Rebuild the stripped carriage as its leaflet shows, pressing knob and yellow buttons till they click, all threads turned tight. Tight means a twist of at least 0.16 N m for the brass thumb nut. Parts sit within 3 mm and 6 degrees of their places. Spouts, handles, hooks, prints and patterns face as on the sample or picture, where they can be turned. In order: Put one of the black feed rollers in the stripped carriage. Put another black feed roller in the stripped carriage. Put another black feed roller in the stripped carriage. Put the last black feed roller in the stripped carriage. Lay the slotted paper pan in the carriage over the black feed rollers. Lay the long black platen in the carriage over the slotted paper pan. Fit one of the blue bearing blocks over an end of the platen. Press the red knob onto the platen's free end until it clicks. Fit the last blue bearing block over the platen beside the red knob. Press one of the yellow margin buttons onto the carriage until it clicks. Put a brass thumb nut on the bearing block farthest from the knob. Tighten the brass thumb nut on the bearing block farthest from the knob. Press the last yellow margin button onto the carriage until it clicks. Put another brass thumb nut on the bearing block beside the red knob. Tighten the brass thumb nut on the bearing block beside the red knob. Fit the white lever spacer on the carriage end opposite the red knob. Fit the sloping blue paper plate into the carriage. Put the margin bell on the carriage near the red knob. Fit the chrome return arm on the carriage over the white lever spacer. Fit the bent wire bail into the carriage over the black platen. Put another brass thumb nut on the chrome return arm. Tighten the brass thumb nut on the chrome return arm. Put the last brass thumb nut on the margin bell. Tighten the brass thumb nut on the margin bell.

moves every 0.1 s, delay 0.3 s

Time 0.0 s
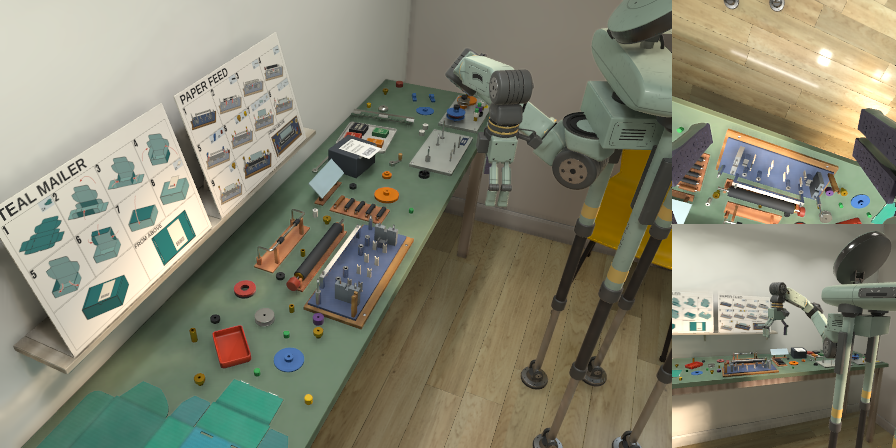C537 R586689531500600500494500400120e584657616

hold
B504498496
B513493485
B525487471
B536480458
B545475449
B551471442
B553470439
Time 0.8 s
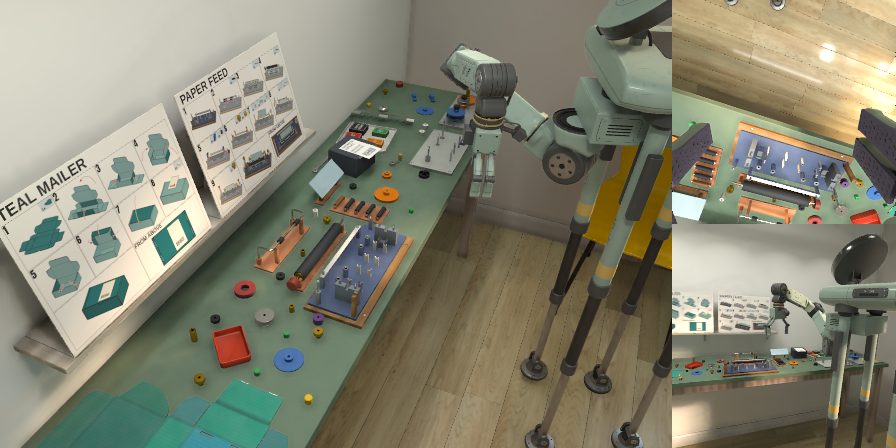C537 R574689546500600500486500401120e579656632

B552470440
B548472444
B541477452
B529484465
B518490478
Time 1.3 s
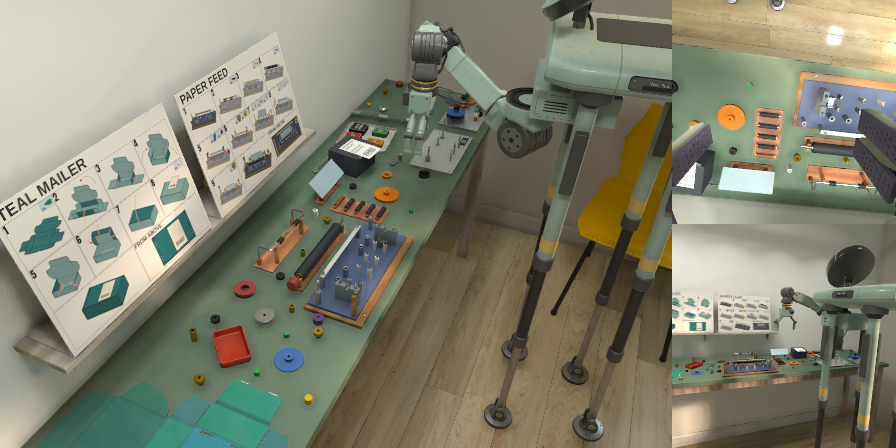C537 R547689595500600500465500406120e570657678

B507496491
hold
hold
hold
hold
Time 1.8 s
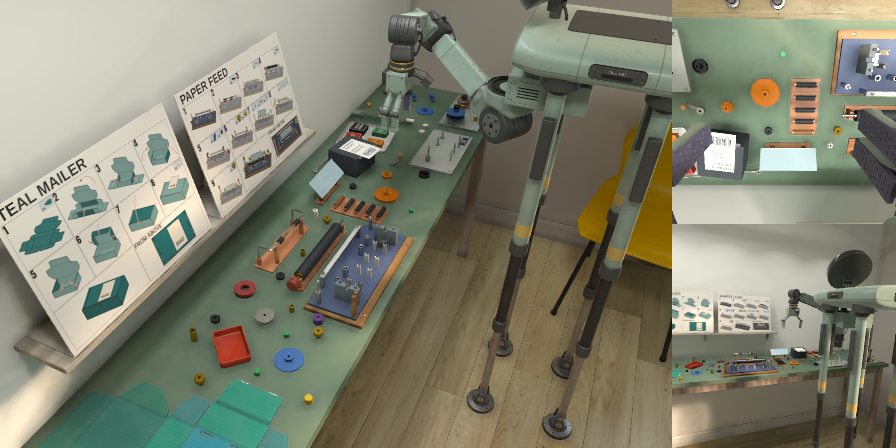C537 R540689613500600500458500409120e570657693

hold
hold
R499506499500505500460
R497514497500512500460
R496523495500521500460
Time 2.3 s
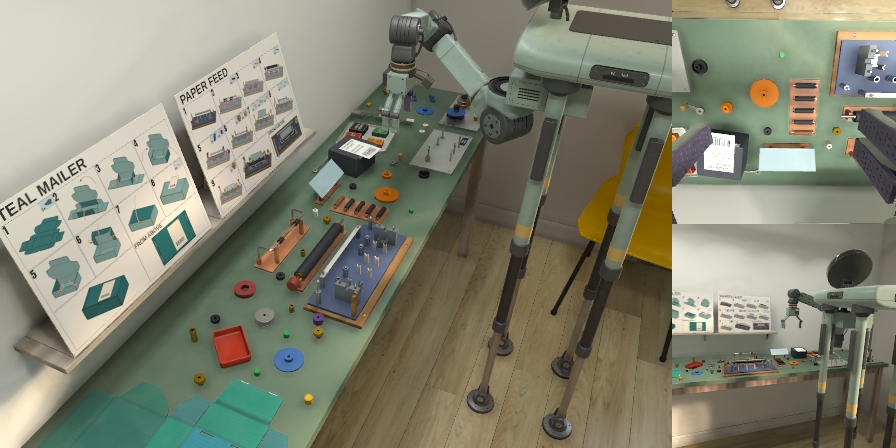C537 R541689612500600500458500409120e570657693

R495531494500528500460e495507501
R494536493500531500460e490512501
R493540492499534500460e488516500
R493539492500535501460e489513499
R493538492500534501460e486517498
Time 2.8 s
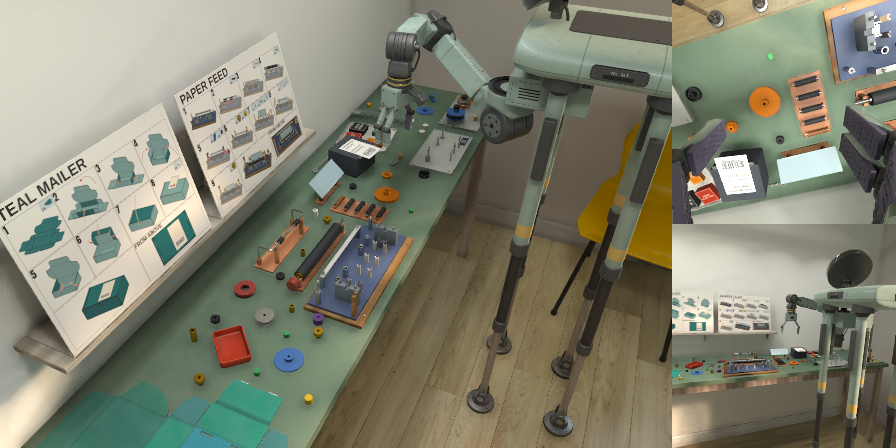C537 R538703610501600500425501433092e568658693

R493538492499534501460e488514497
R493539492499535500460e487516497
R493540492500535500464e485519496
R493541492500534500500e487515496
R494540493500531501500e490509495
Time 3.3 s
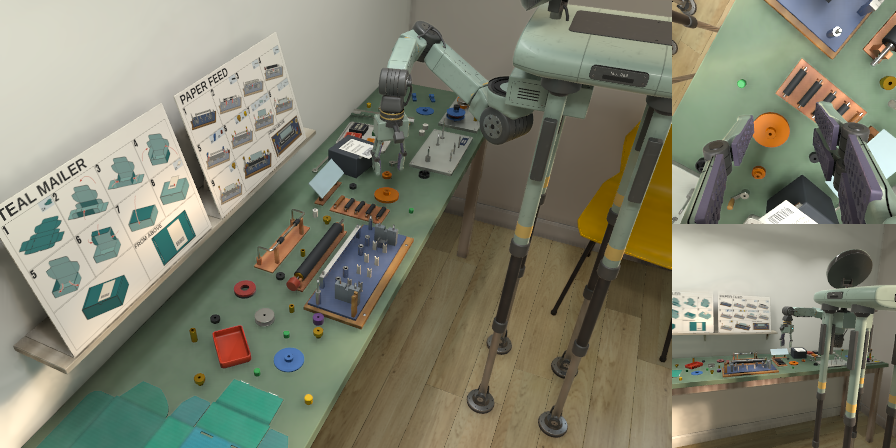C537 R534724605500600500400500493047e561666691

R496538494500525501500e491507495
R498530497499515501500
R499519499499506501500
R500509500
R500503500500500500500
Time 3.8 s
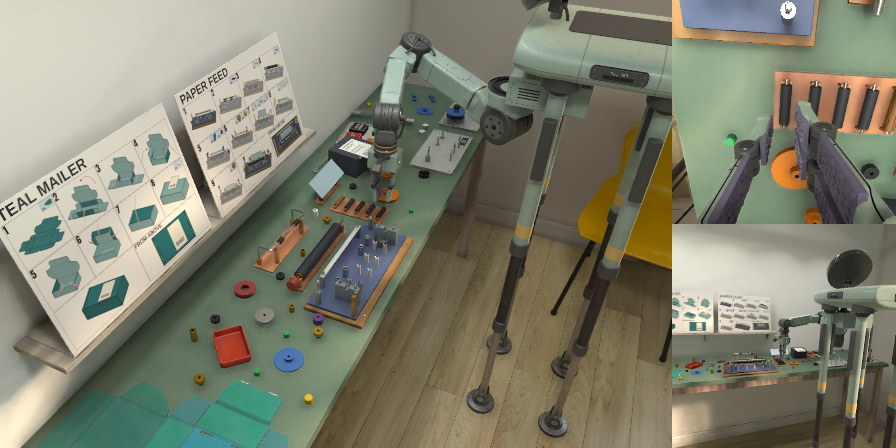C537 R531745602500600500409500541020e555672688

hold
hold
R499506500
R498513499
R498515499
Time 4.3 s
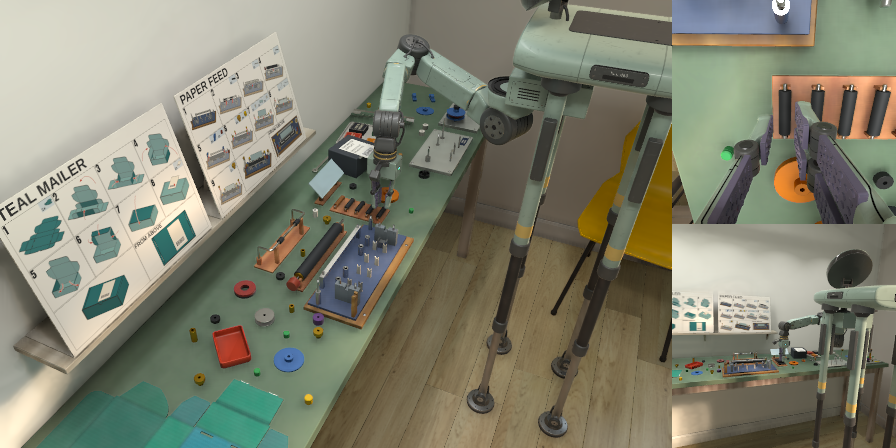C537 R531748602500600500409500542020e555673688

R500513499
R500508500
hold
R500500500
R500500500500500500489
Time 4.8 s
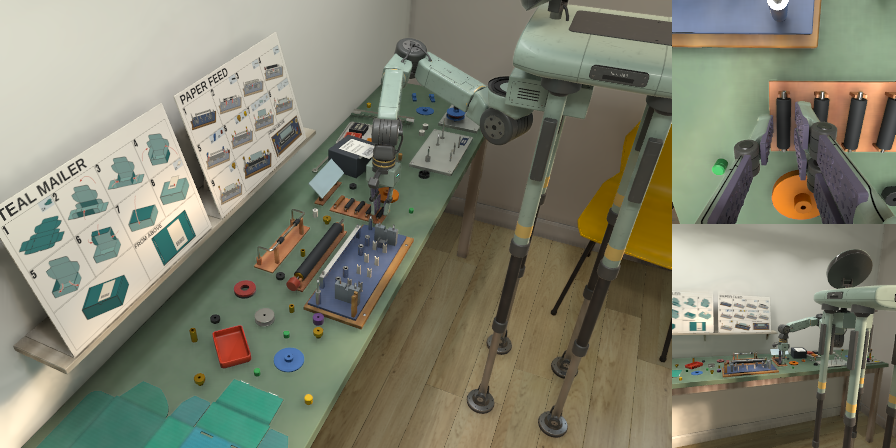C537 R531754602500600500409500542020e553676688

R500500500
hold
hold
hold
R500500500500500500496
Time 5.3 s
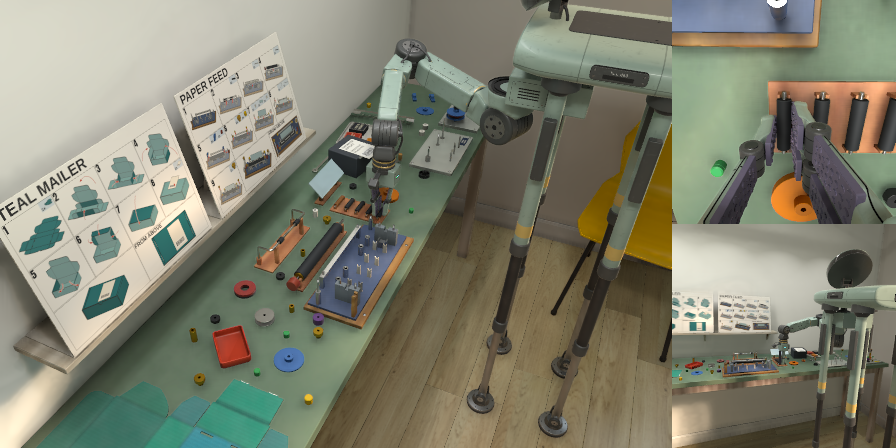C537 R531754602500600500409500542013e553676688

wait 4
R500491499
R500481497
R498469489501500502500
R496461477502500504500
R494462461504500507500e476485462
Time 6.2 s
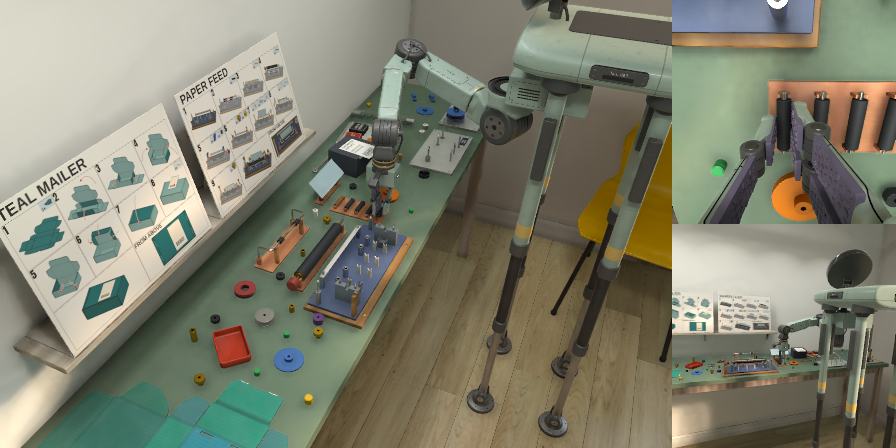C537 R531751601500600500409500542012e554674688

R492469448505500509500e466494448
R490480442505500511500e463502438
R489486438505500512500e469496431
R490496437505500512500e477491427
R491506442504500511500
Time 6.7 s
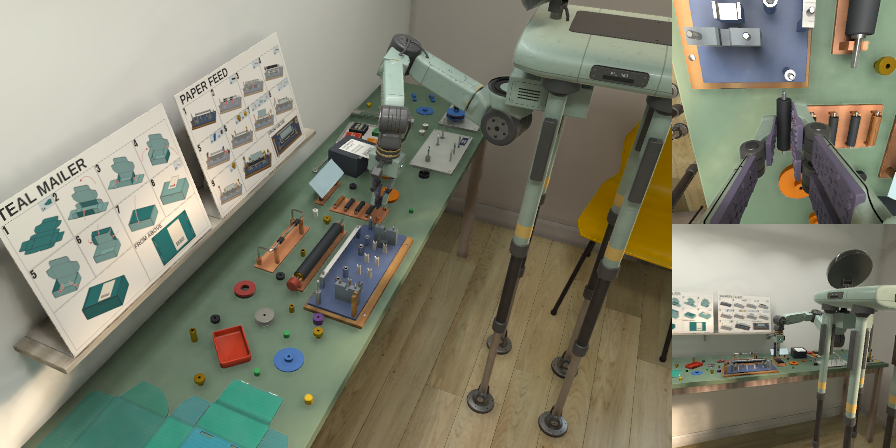C537 R528734583489599506410487542012e541668665

R493519455503500509500
R495528473502500506500
R497526487
R498519496
R499510501
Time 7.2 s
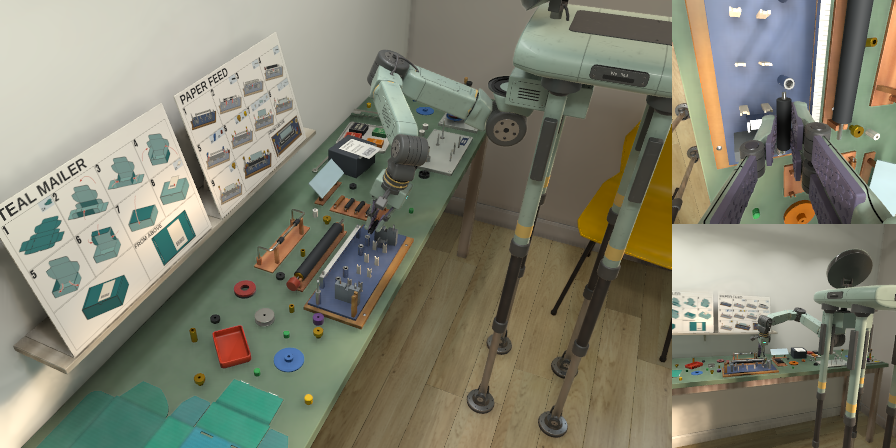C537 R523736554471594515415467540012e533667633

R500504501
hold
hold
hold
R499501499
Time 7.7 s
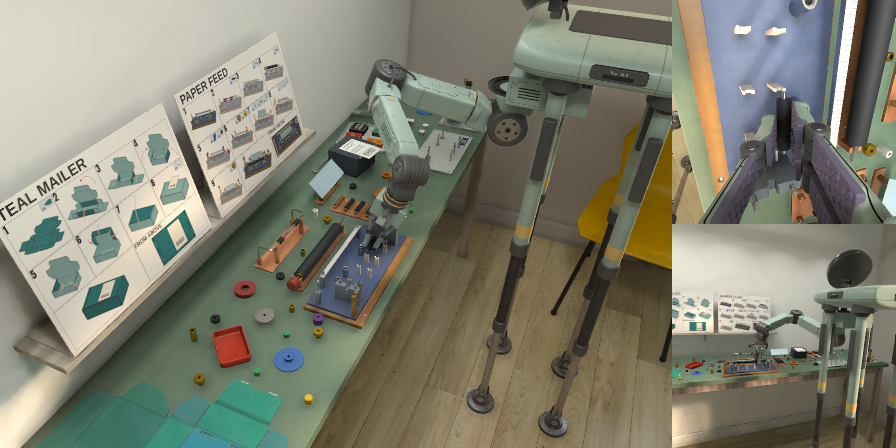C537 R523743552469594515415466540012e532670631

R498503499
R499505500
R500505500
R500505500
R500506500
R500506500500500500510
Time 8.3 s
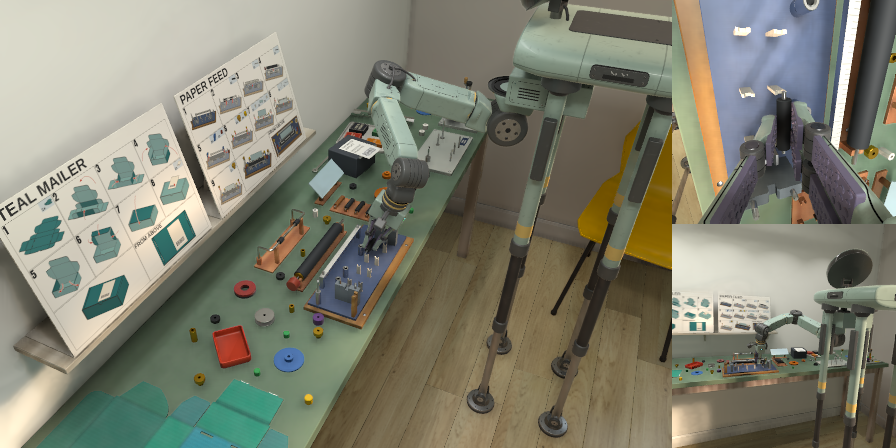C537 R522745552469594515415466540012e531671631

R500504500500500500504
hold
hold
hold
hold
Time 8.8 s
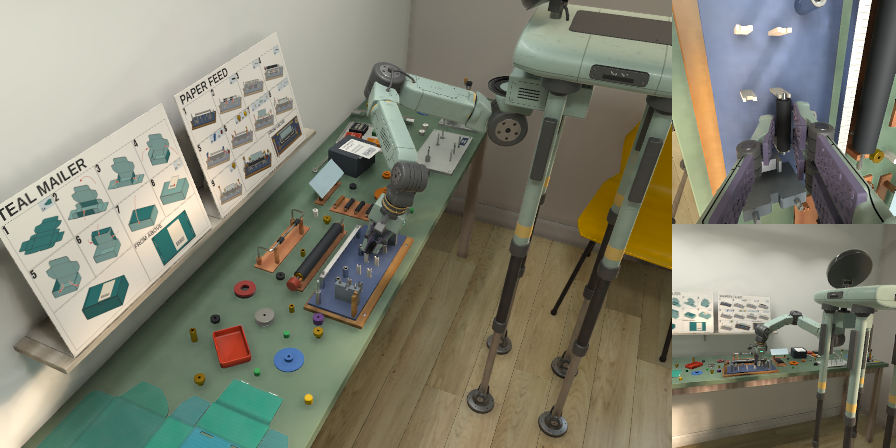C537 R522747552469594515415466540017e531672631

hold
hold
hold
R502491499
R503480500
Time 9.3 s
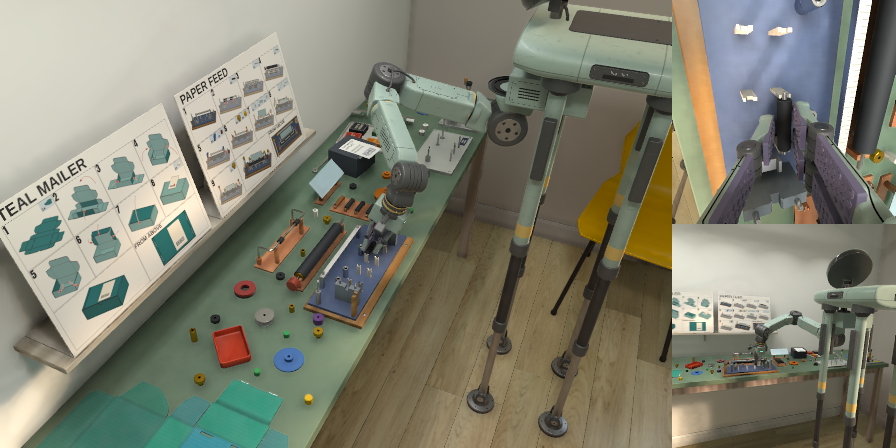C537 R522747552469594515415466540017e531672631

R503469509499500499500
R501465522498500496503
R500474542497500493500
R500489559496500490500
R499500567495500488500e519516578
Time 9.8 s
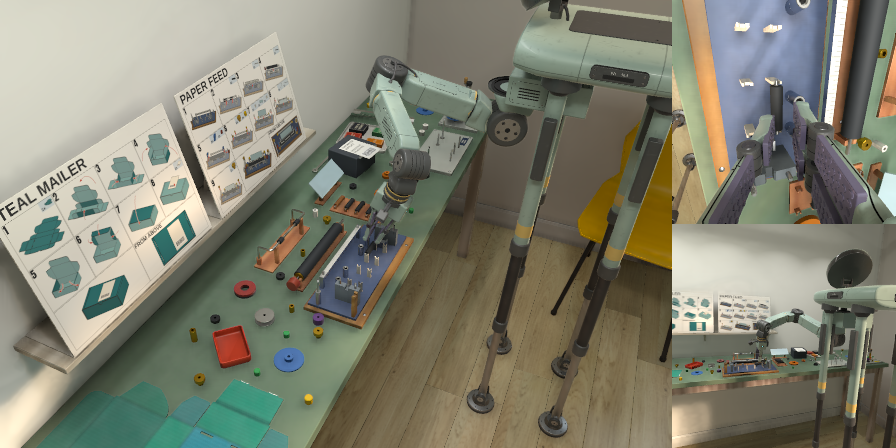C537 R523736556471595513414469541017e533666637

R500505567495500488500e524523575
R500511565495500489500
R500517561496500489500
R500525547497500491500
R500530533498500494500
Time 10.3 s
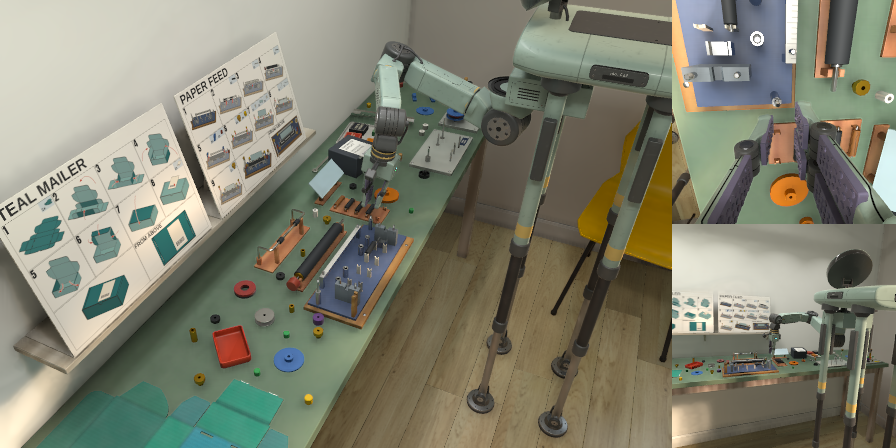C537 R523735590490599504410490542020e545674677

R500526516
R500519505
R500510501
hold
R500500500500500500500
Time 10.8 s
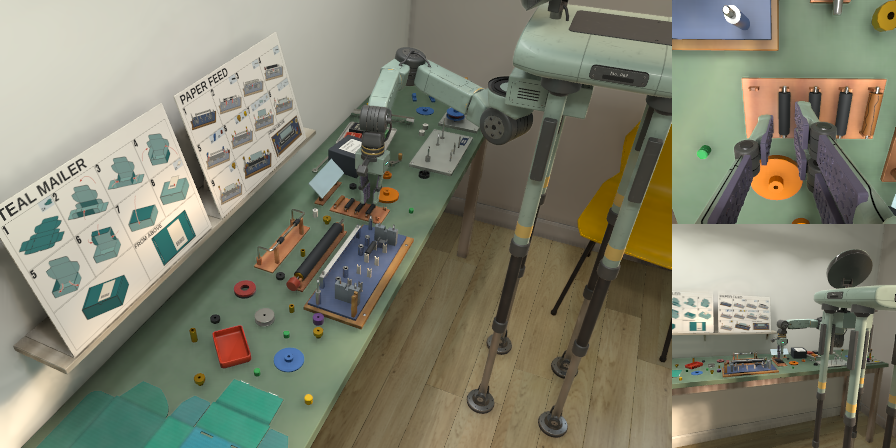C537 R523747605500600500409500542020e553684690

hold
hold
hold
R500506501
R500512502
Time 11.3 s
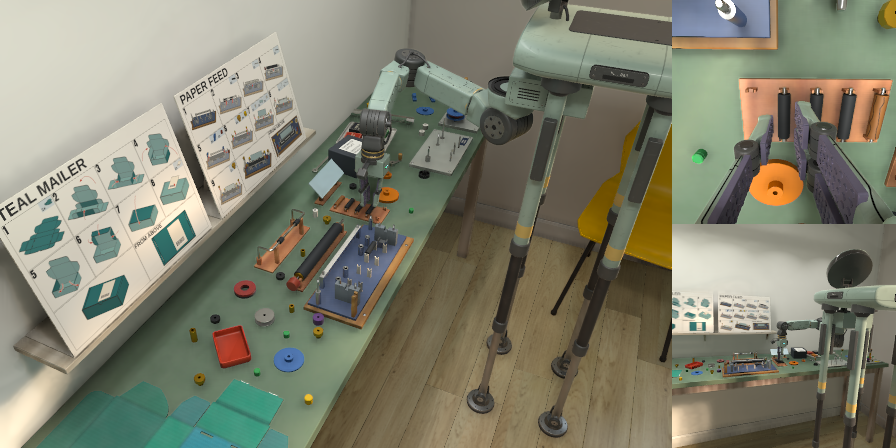C537 R523748605500600500409500542020e553684690

R500514501
R501512500
R501508500
hold
hold
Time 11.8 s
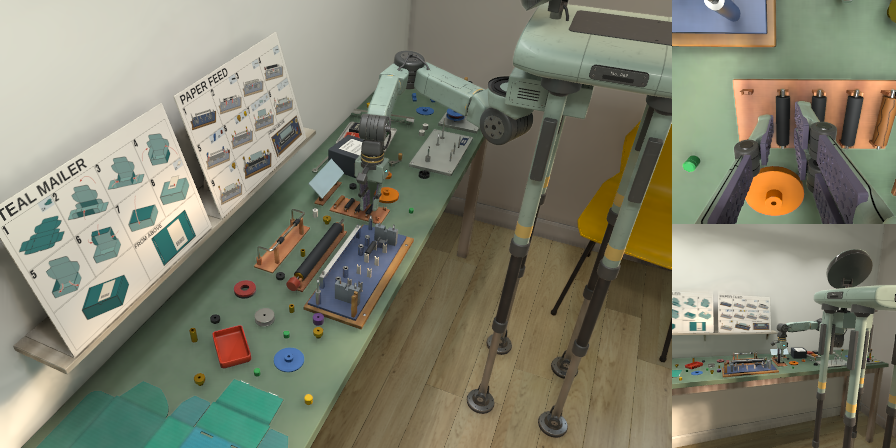C537 R523754605500600500409500542020e553687691

R500500500500500500490
hold
hold
hold
hold
hold
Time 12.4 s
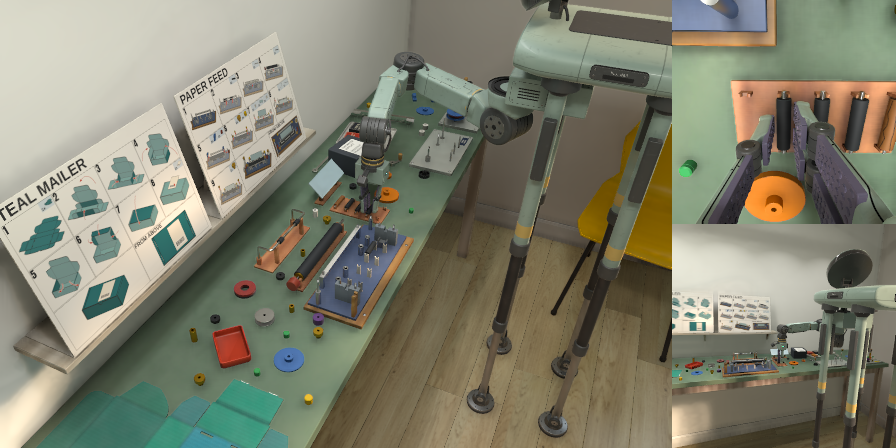C537 R523754605500600500409500542013e553687691

R500500500500500500496
R500500500500500500504
hold
hold
hold
hold
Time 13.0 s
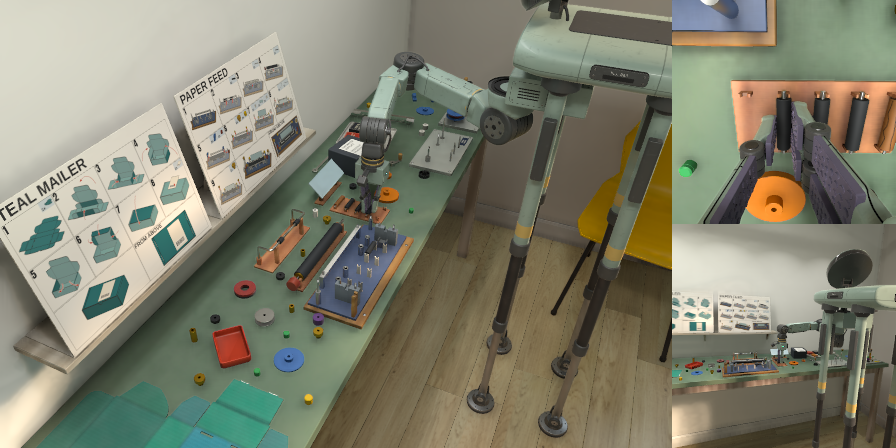C537 R523754605500600500409500542012e553687691

R500492499
R499482497
R498472487501500501500
R496467474502500503500
R493469459502500505500
R491475448503500506500
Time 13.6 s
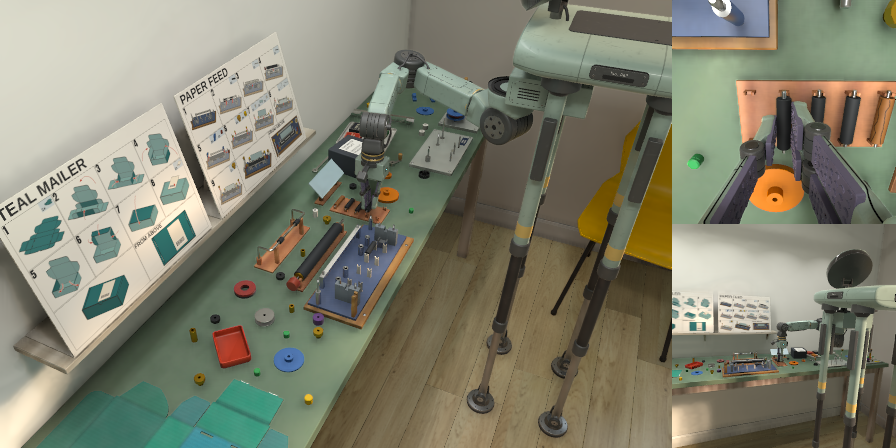C537 R523747603499600500409499542012e552683689

R491482441503500507500
R491487439503500508500e473486438
R491491440503500508500
R490493440502500507500
R490496439502500507500
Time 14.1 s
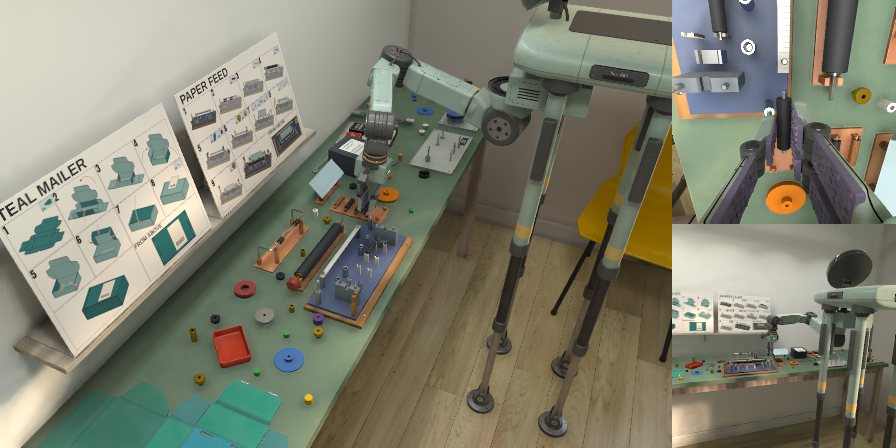C537 R519735575488599506410486542012e537672661

R490499438503500508500
R490504441503500508500
R490509443502500508500
R492517456502500506500
R495523470501500504500
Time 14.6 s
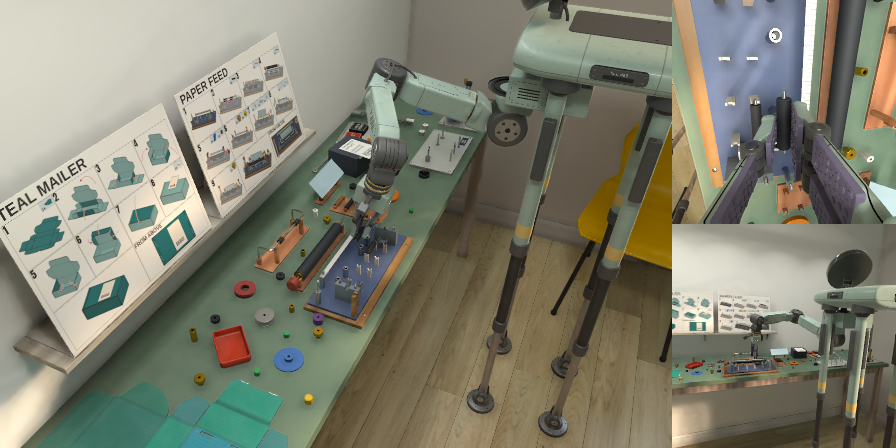C537 R514733542476596513413473541012e532669625

R497522485500499503500
R498518495
R499509500
hold
hold
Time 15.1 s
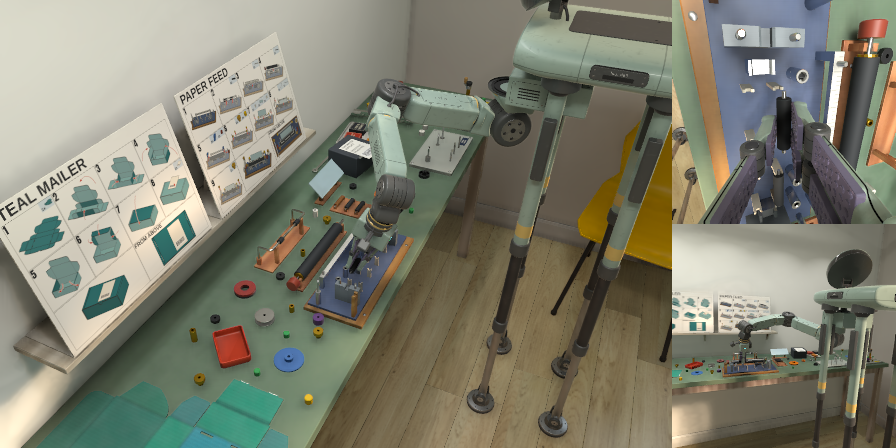C537 R512743527469594514415465540012e533674608

R500501501
hold
hold
hold
R499501500
R499502500
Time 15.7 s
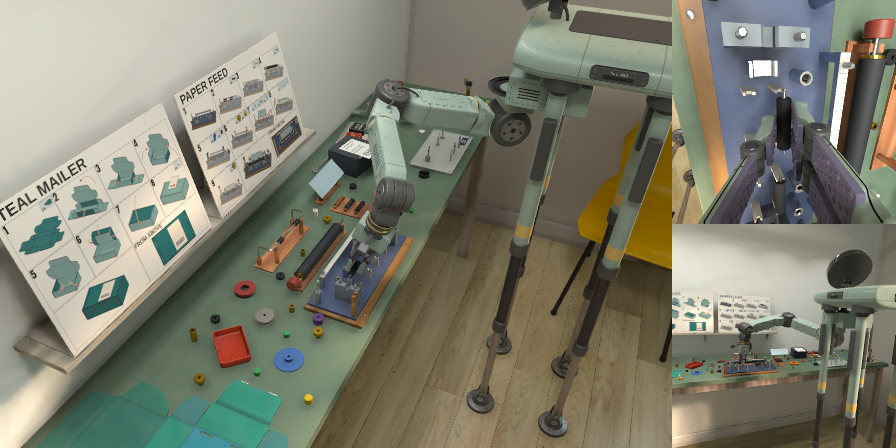C537 R511744528469594514415466540012e532675609

R500504500
R500506500
R500506500
R500506500
R500505500500501500510
R500503500500501500504
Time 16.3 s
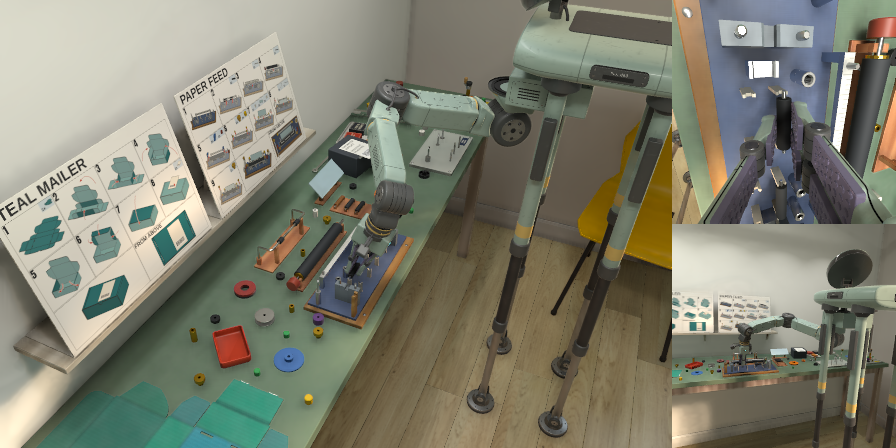C537 R511746528469594514415466540012e532676609

hold
hold
hold
hold
hold
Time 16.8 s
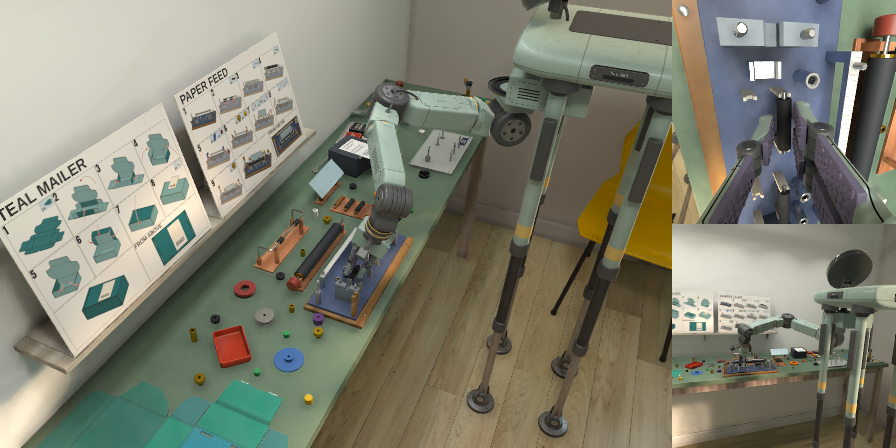C537 R511747528469594515415466541017e532677608

hold
hold
R502491499
R503481500
R503470508499499499500
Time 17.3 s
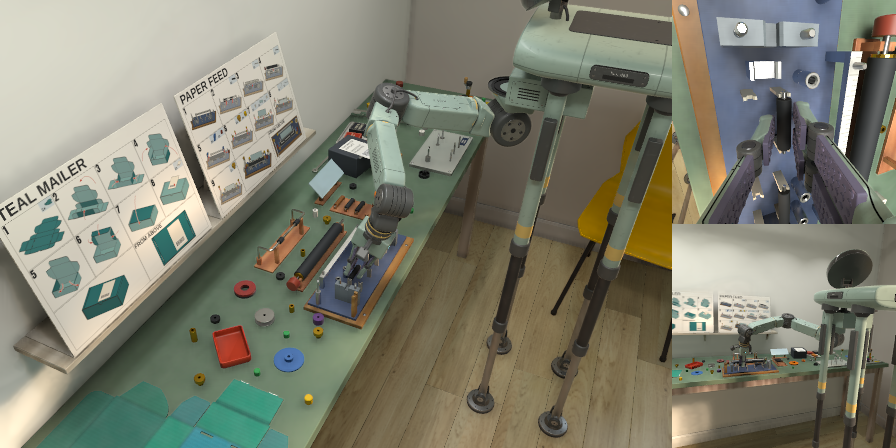C537 R511747528469594515415466540017e532677608

R502465520499500497503
R502474540498500495500
R502488557497500494500
R502498566497500493500e499502571
R503501566497500492500
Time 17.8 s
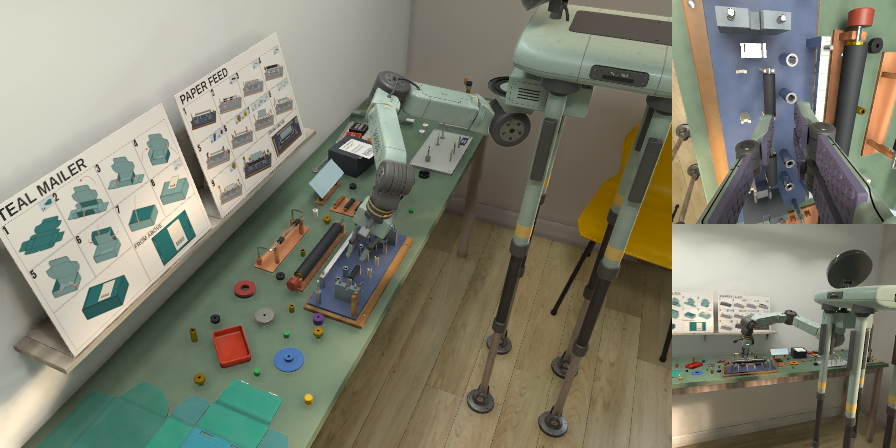C537 R513733536472595512414470541019e532669619

R503502566497500491500
R503503568497500491500
R503505567497500492500
R503507565498500492500
R503512564498500492500
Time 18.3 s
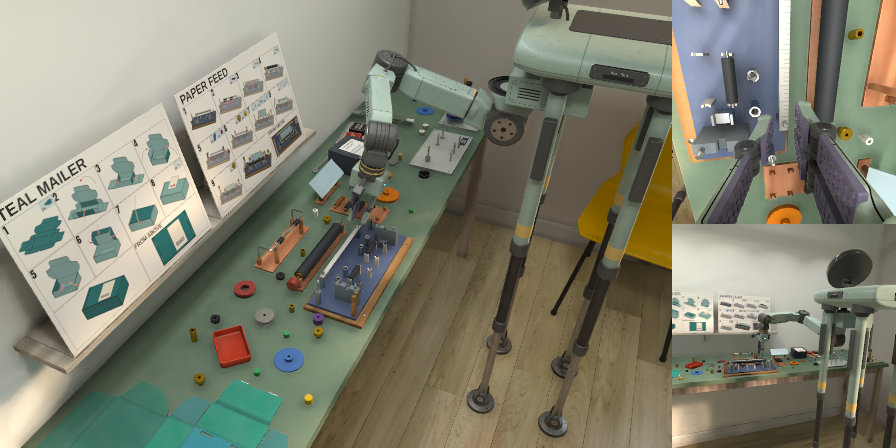C537 R514733572485599506410484542020e536671658

R503517559497500493500
R503524548498501494500
R502527533499500496500
R500524517500500498500e507517511
R499517506
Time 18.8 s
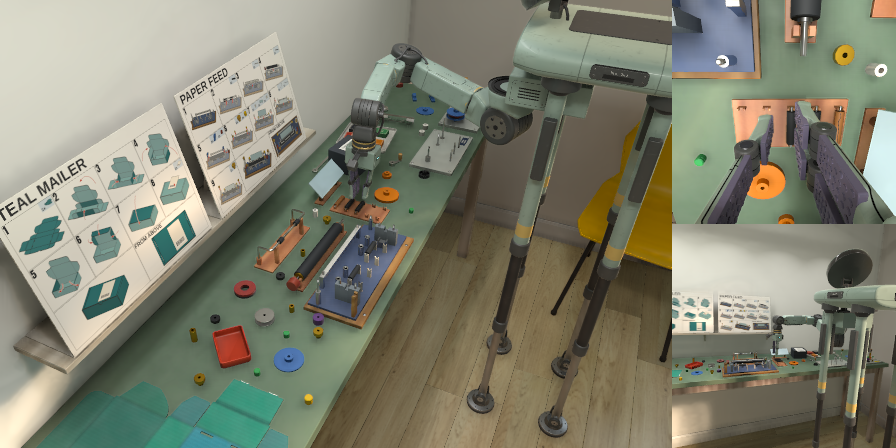C537 R515741604498600500410498543020e551680687

R500509501
hold
hold
hold
R500506500
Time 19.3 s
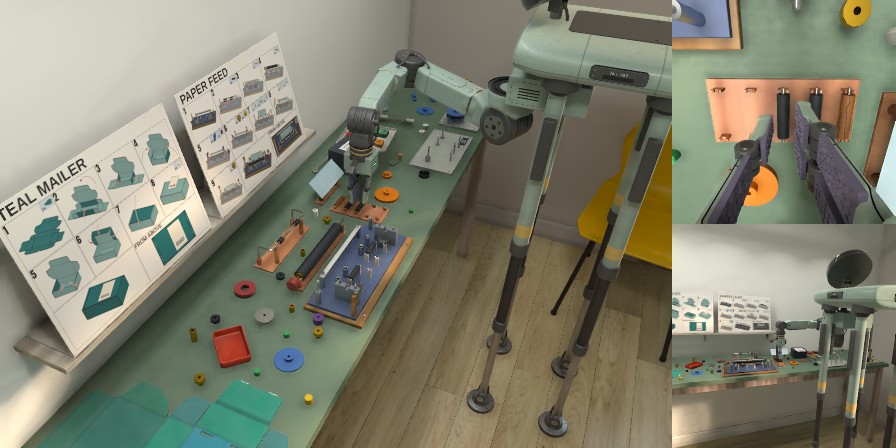C537 R516748609500600500409500542020e553685691

R501513501
R501514501
R501512501
R500507500
hold
hold
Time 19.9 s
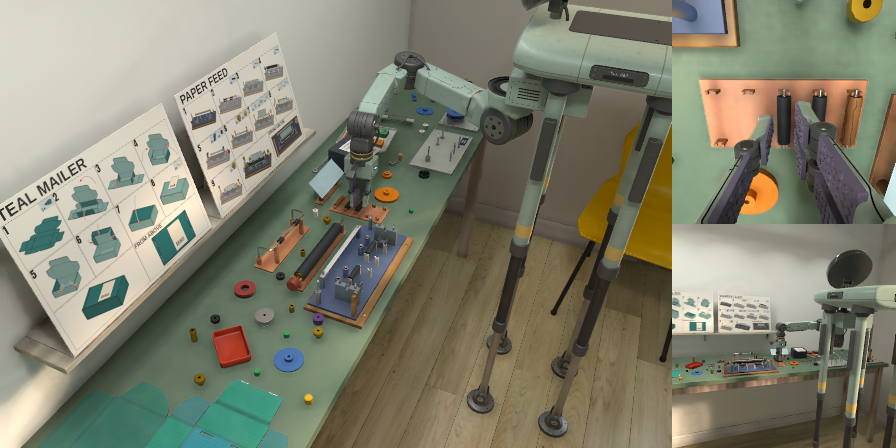C537 R516753609500600500409500542020e553688691

R500500500500500500490
hold
hold
hold
hold
hold
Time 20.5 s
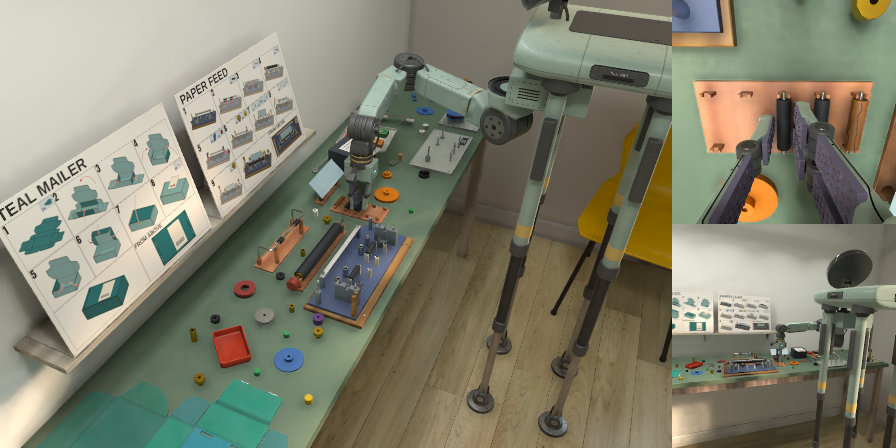C537 R516754609500600500409500542013e553688691

R500500500500500500496
R500500500500500500504
hold
hold
hold
hold
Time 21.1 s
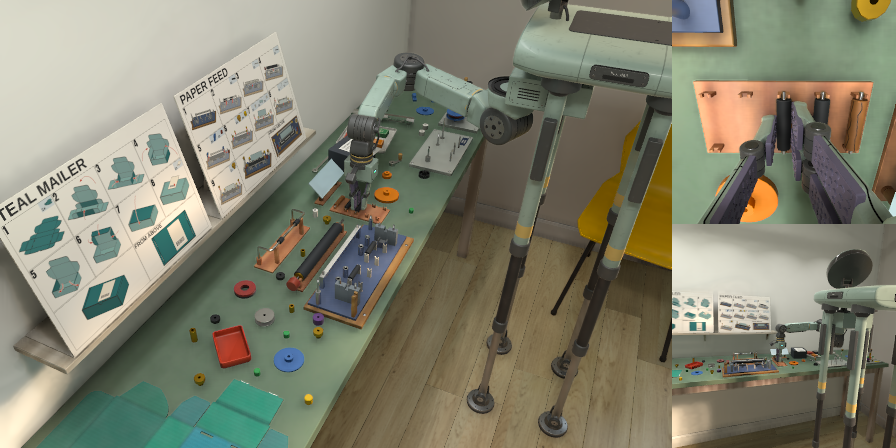C537 R516754609500600500409500542012e553688691

R500491499
R500481496
R500471484501500501500
R501466470502500503500
R501468454503500505500
R501474443503500506500
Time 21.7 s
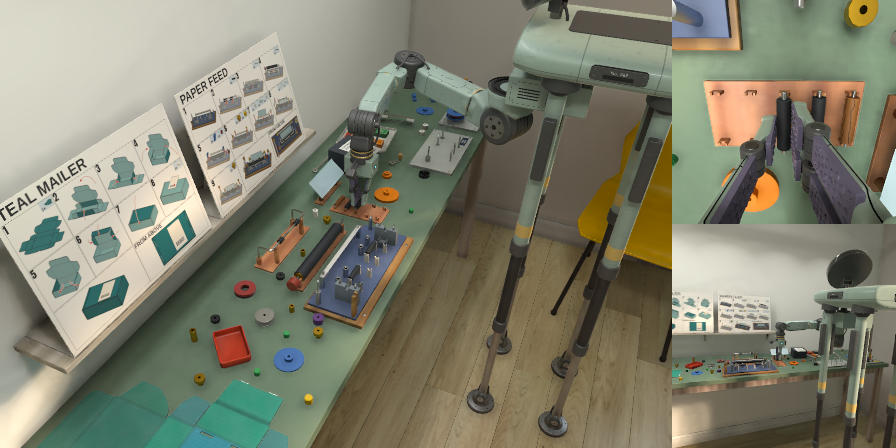C537 R516747606499600500410499543012e552684689

R501481438503500507500
R501486435502500507500
R501489433502500507500
R501492435503500507500
R501495435503500508500e488494431
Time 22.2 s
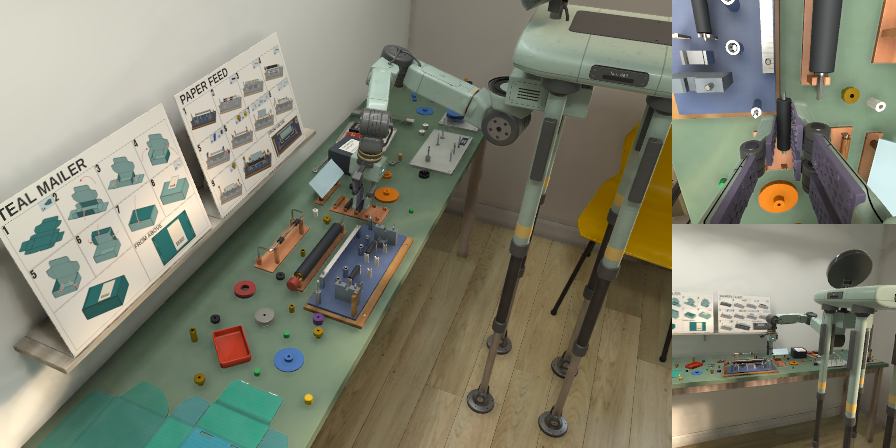C537 R516734576488599506410486542012e538672661

R501498435502500508500
R501504435502499508500
R501510438503499507500
R501520451502500506500
R500526468501500504500
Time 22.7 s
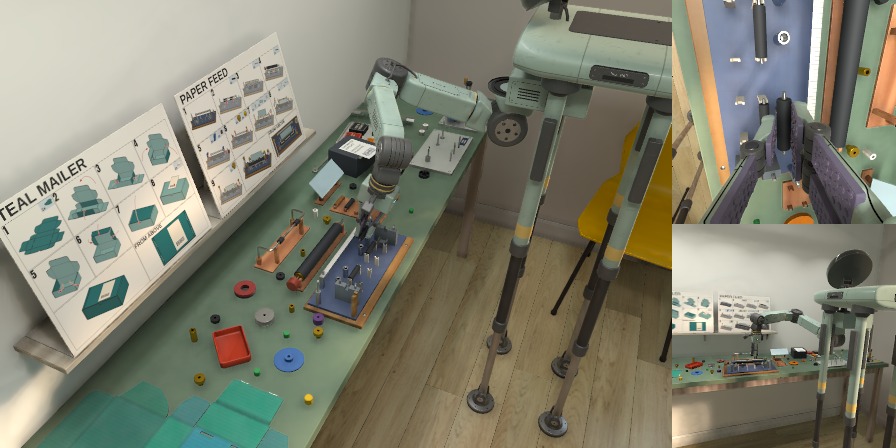C537 R517732540475596512413472541012e532668623

R499525484
R498519495
R499510500499500501500
R500504501
R500501501500500500500
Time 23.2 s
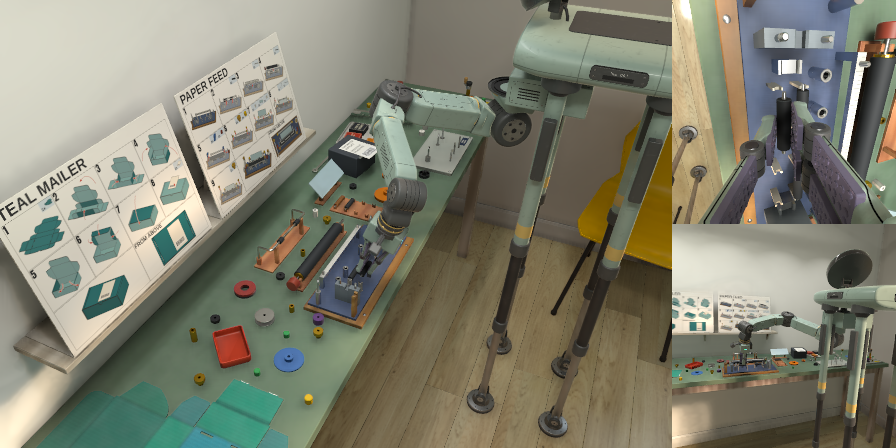C537 R518742524469594515415466540012e534674605

hold
hold
R500501500
R500502500
R499504500
R500505500
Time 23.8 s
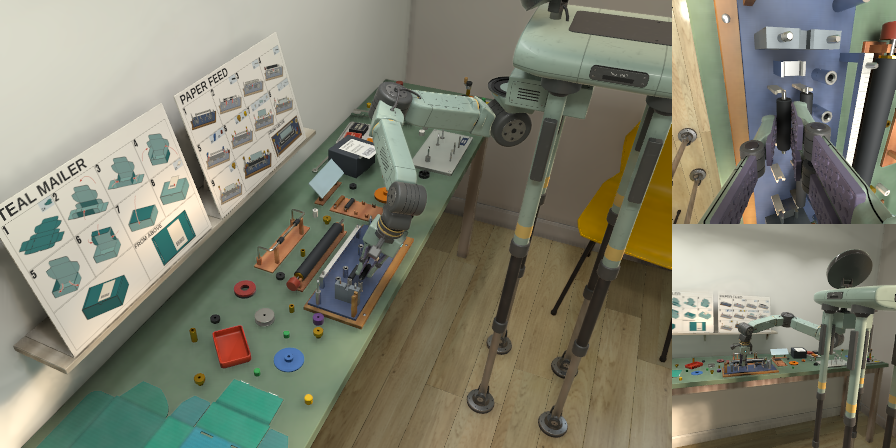C537 R518744524469594514415466540012e533675605

R500505500
R500505500
R500506500500500500510
R500504500500500500504
hold
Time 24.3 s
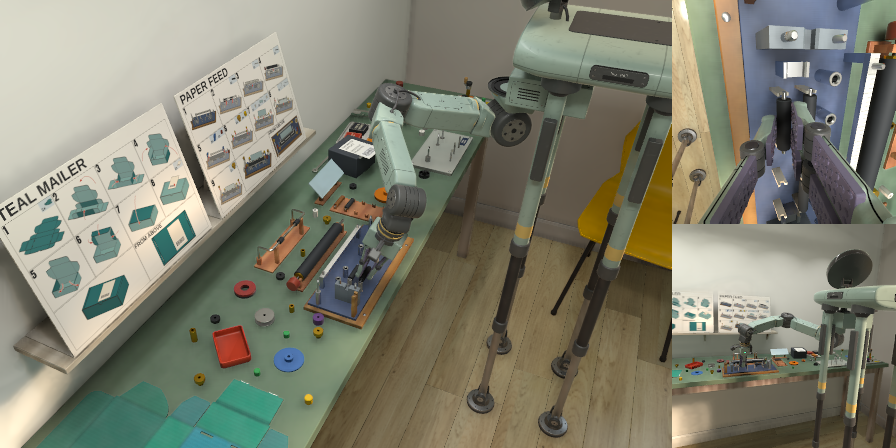C537 R518746524469594515415466540012e533676605

hold
hold
hold
hold
hold
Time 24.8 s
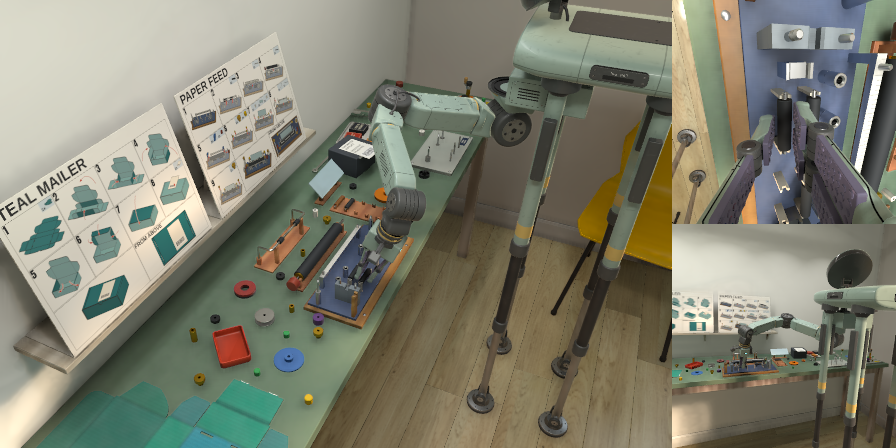C537 R518747524469594515415466540017e533676605

R501492500
R503483500
R502471505
R499465515499500498503
R496472534498500496500
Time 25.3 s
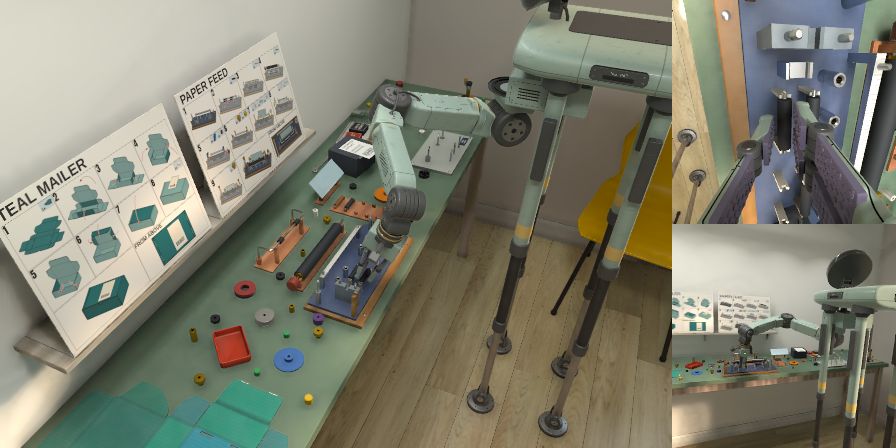C537 R518745524469594514415466540017e533674605

R493486553498500494500
R492496562498500493500
R492501564497500493500
R493503563497500493500
R493503562498500493500e509510564
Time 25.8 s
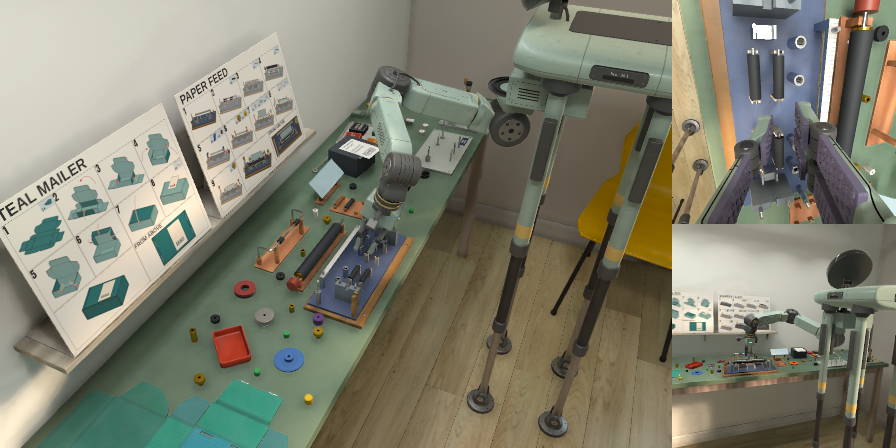C537 R516732541475596512413472541020e532668628

R492502564498500493500
R493503562497500493500
R493505562497500493500
R493508561498500493500
R492512558498500494500
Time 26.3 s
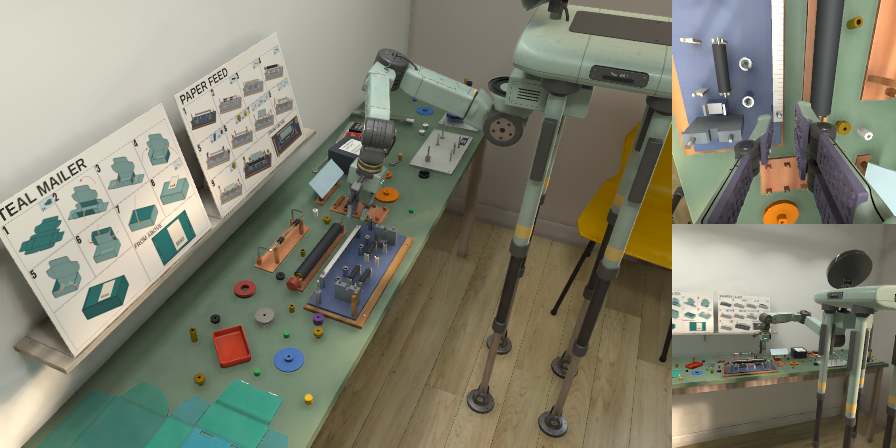C537 R512733575486599506410485542020e539672664

R493517554498500494500
R495522542499500495500
R497525528500500497500
R498523514
R499516504500500500500
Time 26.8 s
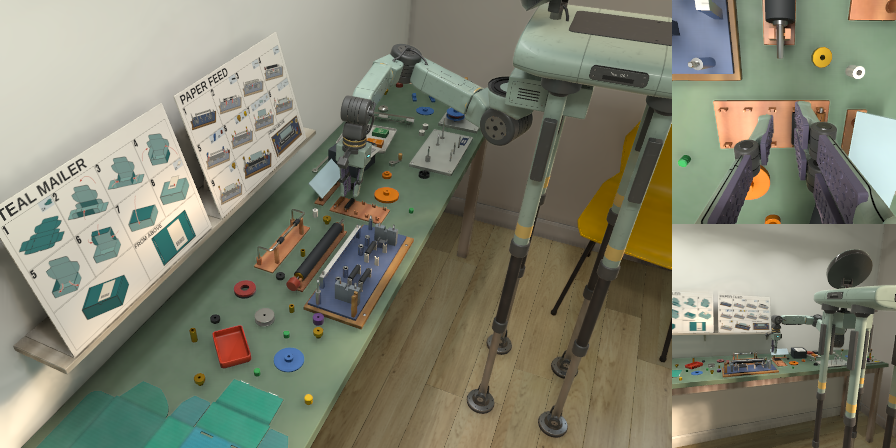C537 R508740607498600500409498542020e552681688

R500509500
hold
hold
hold
hold
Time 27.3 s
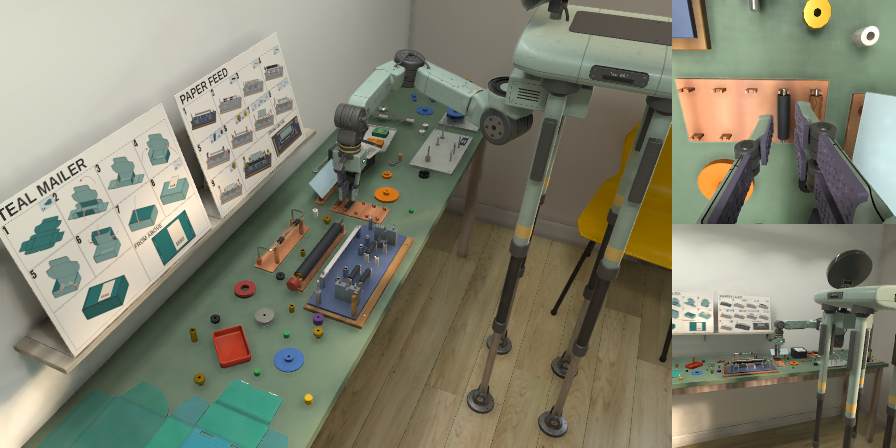C537 R508748612500600500409500542020e553685690

R501506501
R501512502
R501514502
R501512500
R501508500
